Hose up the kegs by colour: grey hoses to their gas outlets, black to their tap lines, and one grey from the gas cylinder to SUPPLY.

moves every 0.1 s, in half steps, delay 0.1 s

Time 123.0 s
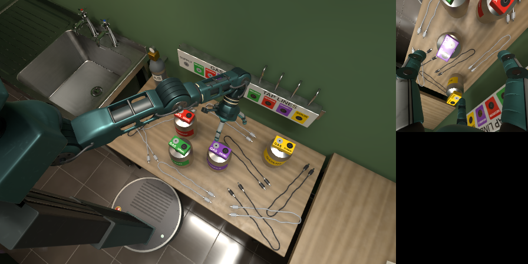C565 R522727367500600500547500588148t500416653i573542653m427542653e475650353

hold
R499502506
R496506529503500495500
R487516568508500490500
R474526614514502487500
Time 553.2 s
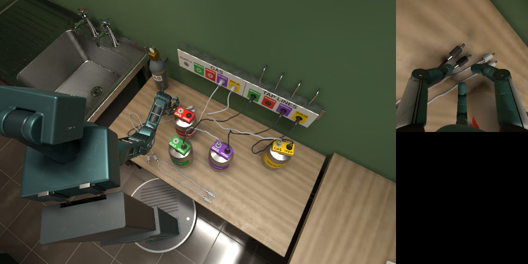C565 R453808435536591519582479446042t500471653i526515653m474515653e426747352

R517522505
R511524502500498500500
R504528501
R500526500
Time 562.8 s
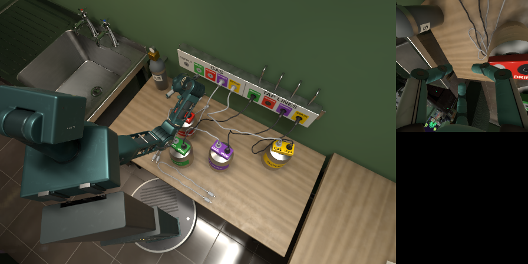C565 R459752424453587515510523403045t500469653i527516652m473515652e451737354

R449582558502516502500
R456588544500518498500
R462584534500516498500
R472570524500512498500
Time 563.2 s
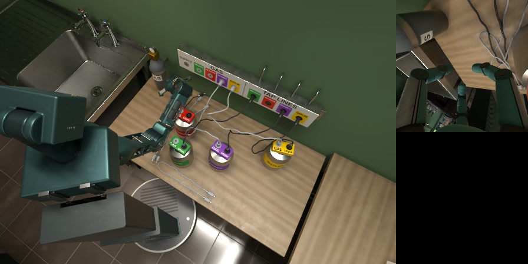C565 R448770436454587521498522403046t500469653i527516652m473516652e439743353

R479554517499510496500
R487536509
R493520506502504498500
hold
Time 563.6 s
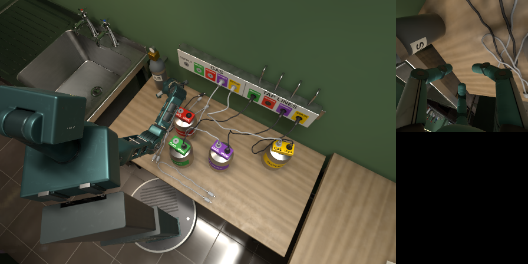C565 R445778438457587522494522403046t500469653i527516652m473516652e436744352

R498502500
hold
hold
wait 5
R492506479499496486500t500505500i497498500m503498500
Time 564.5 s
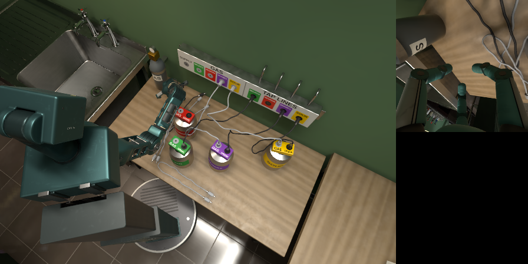C565 R444779438457587523494523403046t500469653i527516652m473516652e436745352

R481512455496492472500i496498500m504498500
R464522426492484459500t500505500i496498500
R458528406488478451500t500505500i496498500m504498500
R459536390481474449500t500505500i496498500m504498500
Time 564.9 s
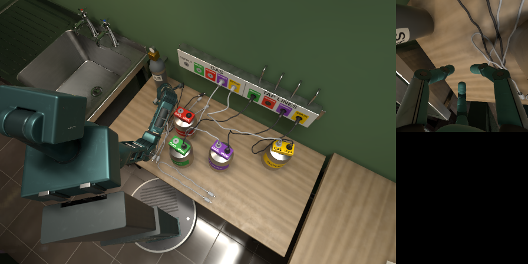C565 R440782427476595517506519402037t500475653i524514652m477514652e430749345

R466542384477474450500t500505500i496498500m504498500
R475546381472476455500t500505500i496498500m504498500
R486548380471478457500t500505500i496498500m504498500
R494550383468478462500t500505500i496498500m504498500
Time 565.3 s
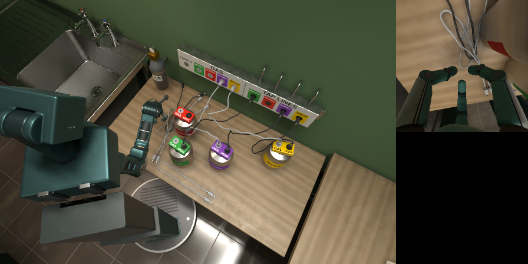C565 R435791403508600500526498404025t500481653i519511652m481511652e418755328

R497552386466478464500t500505500i496498500m504498500
R499550396466478466500t500505500i496498500m504498500
R499548408467478468500t500505500i496498500m504498500
R500540429472480475500t500505500i496498500m504498500
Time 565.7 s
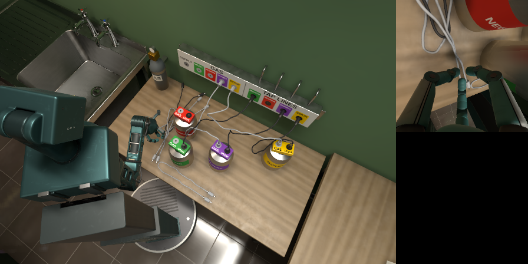C565 R436801380535592482537469412014t500488653i515509652m486508652e413757312

R499530447479484480500t500506500i496498500m504498500
R499518467487490488500t500506500i496497500m504498500
R501510484493496493500i496497500m504497500
R501504494i495497500m504497500
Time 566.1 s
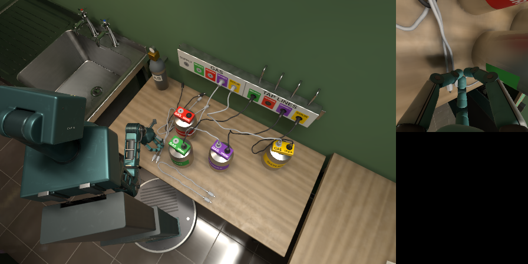C565 R436806370549584475540453422003t500494653i510506653m490506653e413756305

Ri495497499m505497499
Rt500502499i496498499m504498499
Rt500505497i494497497m506497497
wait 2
R510514500i495497497
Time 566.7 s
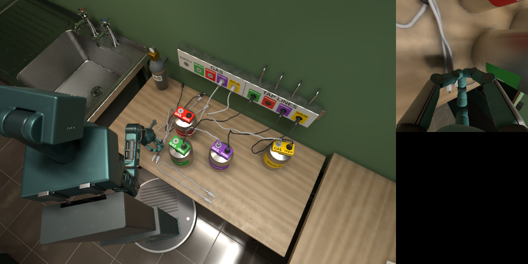C565 R436807369549583474540452422000t500494653i508505653m492505653e414756305

R520530498m505497497
R527540494
R528538496
R516532501
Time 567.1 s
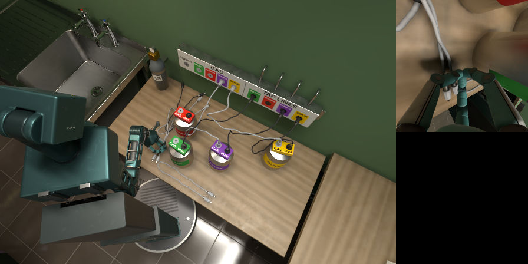C565 R440813369549583474540452422000t500494653i508505653m492504653e413756304

R502526510
R480514522m504498497
R460504535t500513493i486492491m514492491
R447500541t500529479i468481470m533481470
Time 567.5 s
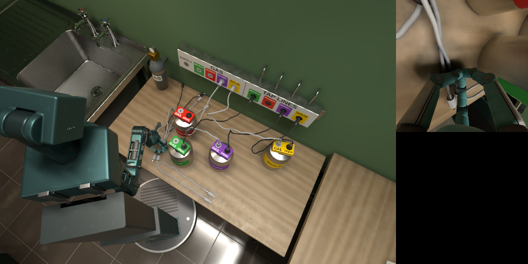C565 R439817371549583474540452422000t500494653i508504653m492505653e413756306

R446500544t500541463i456475445m544475446
R445500542t500543459i456474441m544474441
R445500542t500543460i456475443m544475443
R445500542
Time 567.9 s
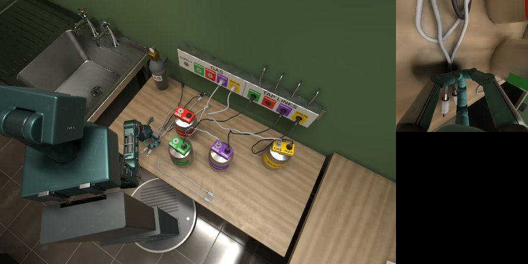C565 R427817381550583474540452422000t500495652i505503651m495503651e413757317

R446500544m543475443
R448500543
R448500543
R448500543
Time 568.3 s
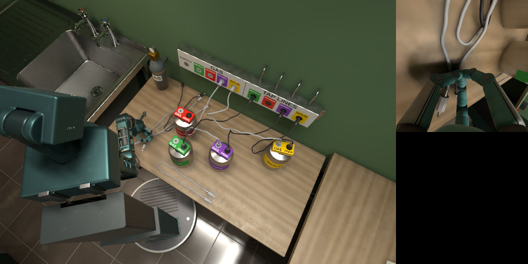C565 R416817390549583474540452422000t500495652i505503651m495503651e410755327

R446500544
R448500543
R448500543
R449500541
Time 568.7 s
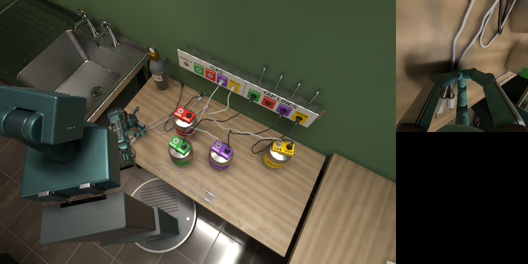C565 R406817398550583474540452422000t500495652i505503651m495503651e407754335

R453496538
R463480528
R471464516
R479456508
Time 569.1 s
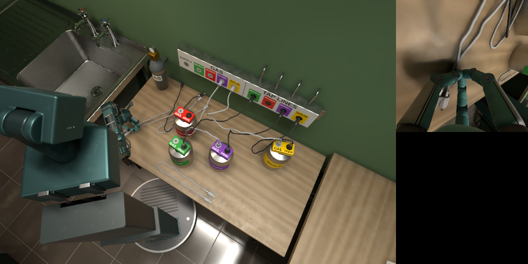C565 R397815404549583474540452422000t500495652i505503651m495503651e401750345

R485458507
R491474504
R496490501
Rt500539463i458476447m542476447
